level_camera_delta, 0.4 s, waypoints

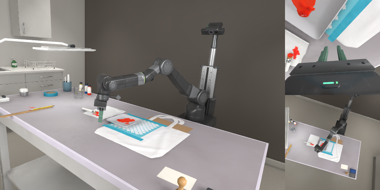R -215 409 1051, -10 100 0, 14 2 -99, 30. Camera 450, 2 23 97, 100 -7 0

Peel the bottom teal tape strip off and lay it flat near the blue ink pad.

R500513500500501500500
